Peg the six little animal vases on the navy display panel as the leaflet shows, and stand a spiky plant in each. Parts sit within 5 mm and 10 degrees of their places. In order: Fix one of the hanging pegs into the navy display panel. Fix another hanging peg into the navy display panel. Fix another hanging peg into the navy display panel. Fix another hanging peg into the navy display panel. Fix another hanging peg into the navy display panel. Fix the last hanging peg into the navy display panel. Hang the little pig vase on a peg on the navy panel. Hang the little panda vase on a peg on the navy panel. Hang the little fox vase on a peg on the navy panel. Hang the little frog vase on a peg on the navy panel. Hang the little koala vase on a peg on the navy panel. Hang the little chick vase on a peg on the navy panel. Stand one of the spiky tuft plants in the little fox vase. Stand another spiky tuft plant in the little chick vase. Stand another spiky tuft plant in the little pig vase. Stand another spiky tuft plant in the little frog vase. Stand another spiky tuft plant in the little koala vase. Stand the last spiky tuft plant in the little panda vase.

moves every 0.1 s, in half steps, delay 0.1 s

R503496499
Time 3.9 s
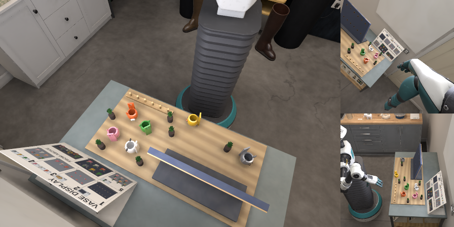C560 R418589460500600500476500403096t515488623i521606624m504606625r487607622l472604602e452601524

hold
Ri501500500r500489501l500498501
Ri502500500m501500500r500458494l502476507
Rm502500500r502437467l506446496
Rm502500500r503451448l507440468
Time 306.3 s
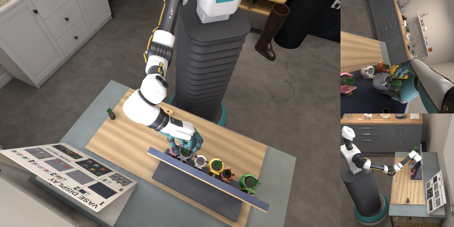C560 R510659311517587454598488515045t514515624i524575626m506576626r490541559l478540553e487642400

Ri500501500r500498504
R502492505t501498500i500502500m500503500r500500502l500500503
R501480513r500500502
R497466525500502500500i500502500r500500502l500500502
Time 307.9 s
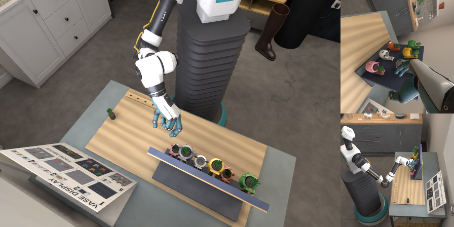C560 R489666333467583455588510453052t515514624i524580626m506581626r490540566l478539560e468662430

R454534539495536511500
R451534540495536511500
R449536541494538513500
R449538541492538512500
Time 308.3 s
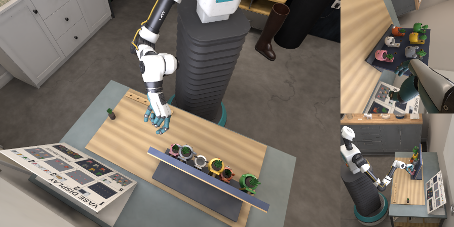C560 R479673341451579462573513433052t515514624i524580626m506581626r490540566l478539560e465665439

R451538541492536512500
R448536542492536512500
R447536544492536512500
R445538543492536512500
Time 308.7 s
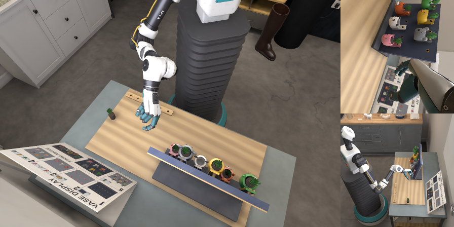C560 R465682351435572475549514414052t515514624i524580626m506581626r490540566l478539560e462668454

R445540545492538512500
R446538546492538514500
R446538546492536514500
R446538546490536513500
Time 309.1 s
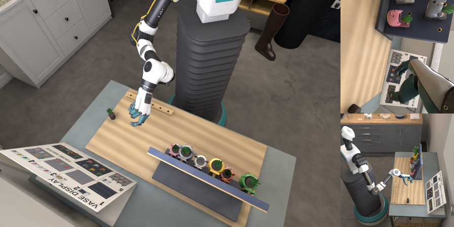C560 R453690361425565490523512403052t515514624i524580626m506581626r490540566l478539560e462670463

R446538546490536513500
R446538546490536513500
R450536543490534513500
R452534538491530511500
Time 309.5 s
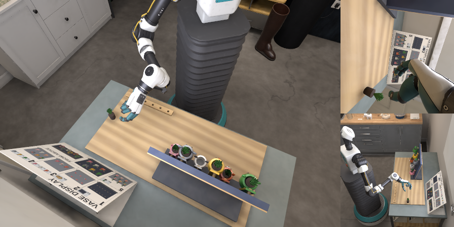C560 R441699372419558505497505400052t515514624i524580626m506581626r490540566l478539560e463670470

R459528528491524509500
R465520519495516506500
R481510509498508504500
R495502502
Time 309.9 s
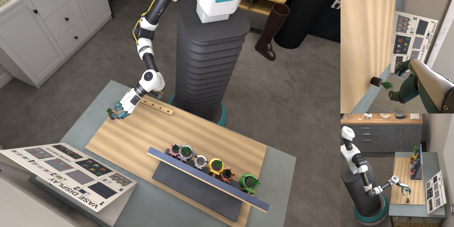C560 R434703376417555513485500401052t515514624i524580626m506581626r490540566l478539560e462670471

hold
hold
hold
hold
R502498496
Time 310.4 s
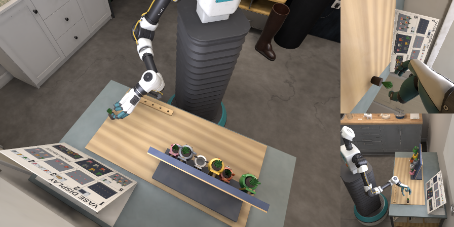C560 R434704376417554513484500401052t515514624i524580626m506581626r490540566l478539560e462670471

hold
R503498497
hold
hold
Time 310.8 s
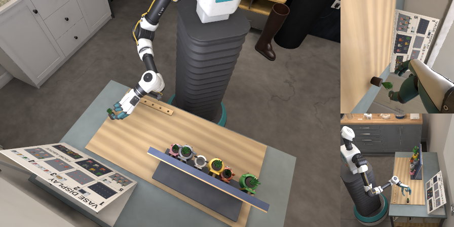C560 R434704376417554513484500401052t515514624i524580626m506581626r490540566l478539560e463670471

hold
R480512504t500505500i500495500m500495500
R462526507
R455530508t500505500i500495500m500495500
R464522506t500504500i500494500m500495500
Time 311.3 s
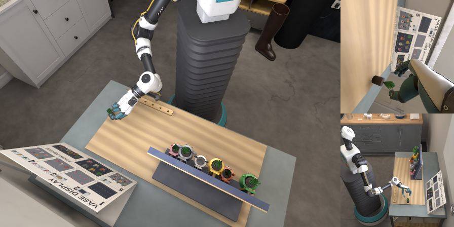C560 R429707377417554513484500401043t515518624i524576626m506576626r490540566l478539560e459668472

R478514505t500504500m500495500
R488506501498498499500t500504500i500494500m500494500
Rt500504500i500494500m500494500
R500498500t500504500i500494500m500494500
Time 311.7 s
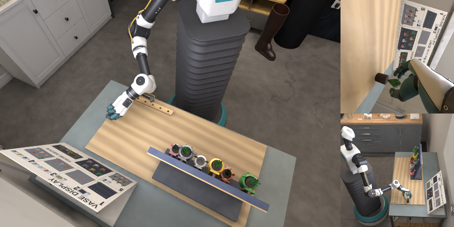C560 R424711377417555512485500401032t515522624i524569626m506570626r490540566l478539560e457666473

Rt500504500i500494500m500494500
Rt500505500i500494500m500494500
R503496499t499500500i500494500m500500499
R503494499i500494500
